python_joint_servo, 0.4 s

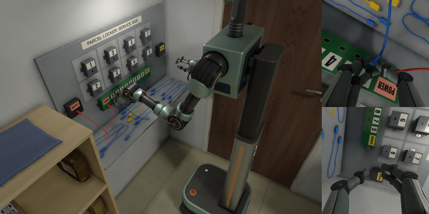R joints -30 11 131 2 -19 -8, 486 -244 1087, 99 8 -14, 11 27 96, 26, tips 0 -22 145, 12 21 147, -12 21 147. L joints 17 0 92 6 -62 -68, 673 220 992, 73 -8 -68, -23 90 -36, 0, tips 0 9 144, 12 -14 147, -12 7 141. Torso joints 828. Base. Camera -245 986 1849, 47 -63 -62, -83 -56 -5
right.servo_j([-0.516, 0.187, 2.289, 0.036, -0.331, -0.138])
right.gripper.move(0.026)
right.move_thumb(0.000, -0.022, 0.145)
right.move_index(0.012, 0.021, 0.147)
right.move_middle(-0.012, 0.021, 0.147)
left.servo_j([0.296, 0.008, 1.598, 0.103, -1.074, -1.184])
left.gripper.move(0.000)
left.move_thumb(0.000, 0.009, 0.144)
left.move_index(0.012, -0.014, 0.147)
left.move_middle(-0.012, 0.007, 0.141)
torso.move(0.828)
base.move(0.000, 0.000, 0.000)

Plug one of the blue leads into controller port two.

right.servo_j([-0.509, 0.186, 2.283, 0.043, -0.336, -0.144])
right.gripper.move(0.027)
right.move_thumb(0.000, -0.023, 0.145)
left.servo_j([0.327, 0.007, 1.542, 0.104, -1.049, -1.187])
left.move_thumb(0.000, -0.019, 0.125)
left.move_index(0.012, 0.019, 0.128)
left.move_middle(-0.012, 0.021, 0.131)
